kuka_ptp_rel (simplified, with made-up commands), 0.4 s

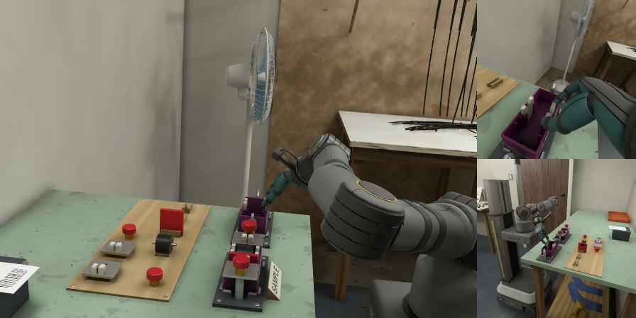R joints -46 76 -101 138 108 52 -2, 385 -265 72, 56 -2 -83, -4 -100 0, 14, tips 15 21 104, 14 58 105, 5 38 52. Torso joints 436. Base. Camera 386 771 485, 6 -95 -30, -99 -8 6

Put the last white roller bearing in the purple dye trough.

PTP_REL {A1 0.11, A2 0.16, A3 0.97, A4 0.18, A5 1.15, A6 -0.38, A7 -0.52}
GRIP(0.4)
